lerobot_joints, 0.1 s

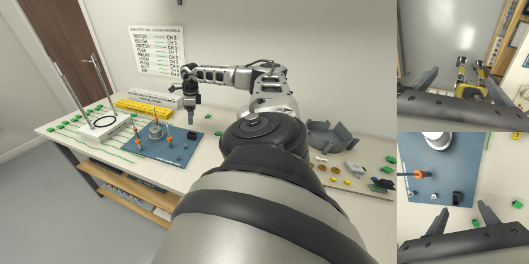R joints 64 92 -69 81 -88 85 -34, 342 -594 124, 1 0 -100, 38 -92 0, 68. L joints 156 40 -110 104 -37 103 -119, 299 164 442, 0 0 -100, 0 -100 0, 110. Torso joints 401. Base. Head -66 38. Camera 75 -79 487, 32 -72 -61, -91 -41 0
{"right_j1.pos": 64.2, "right_j2.pos": 91.7, "right_j3.pos": -69.3, "right_j4.pos": 80.7, "right_j5.pos": -88.3, "right_j6.pos": 84.6, "right_j7.pos": -33.5, "right_grip.pos": 62, "left_j1.pos": 155.7, "left_j2.pos": 40.3, "left_j3.pos": -110.2, "left_j4.pos": 104.1, "left_j5.pos": -37.3, "left_j6.pos": 103.2, "left_j7.pos": -119.0, "left_grip.pos": 100, "t1.pos": 400.6, "forward.pos": 0.0, "left.pos": 0.0, "turn_left.pos": 0.0, "pan.pos": -66.1, "tilt.pos": 37.9}

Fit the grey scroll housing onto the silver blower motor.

{"right_j1.pos": 62.6, "right_j2.pos": 99.7, "right_j3.pos": -70.4, "right_j4.pos": 82.4, "right_j5.pos": -84.5, "right_j6.pos": 82.9, "right_j7.pos": -39.7, "right_grip.pos": 62, "left_j1.pos": 155.7, "left_j2.pos": 40.4, "left_j3.pos": -110.2, "left_j4.pos": 104.1, "left_j5.pos": -37.3, "left_j6.pos": 103.2, "left_j7.pos": -119.0, "left_grip.pos": 100, "t1.pos": 400.6, "forward.pos": -0.2, "left.pos": 0.0, "turn_left.pos": 0.0, "pan.pos": -66.0, "tilt.pos": 37.9}
